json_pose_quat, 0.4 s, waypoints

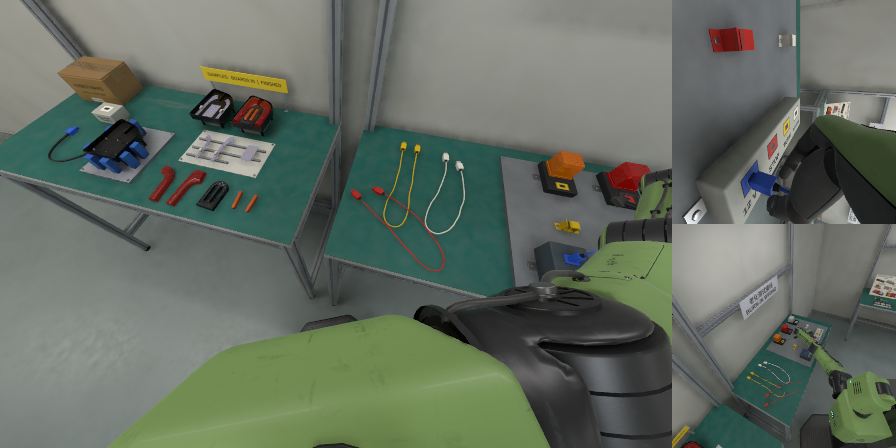R 108 -775 82, -73 31 -61, -33 -94 -8, 11, tips 16 28 124, 15 65 125, 7 43 69, -10 41 62. Base. Camera 115 -13 575, 48 -9 -87, -18 -98 0
{"arm": {"position": [0.108, -0.775, 0.082], "rotation": [0.109, -0.886, 0.135, 0.429], "gripper": 0.011, "thumb": [0.016, 0.028, 0.124], "index": [0.015, 0.065, 0.125], "middle": [0.007, 0.043, 0.069], "ring": [-0.010, 0.041, 0.062]}, "base": [0.000, 0.000, 0.000]}

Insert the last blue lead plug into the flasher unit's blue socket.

{"arm": {"position": [0.109, -0.773, 0.082], "gripper": 0.001, "thumb": [0.015, 0.035, 0.124], "index": [0.016, 0.057, 0.126], "middle": [0.006, 0.044, 0.075], "ring": [-0.010, 0.041, 0.066]}}
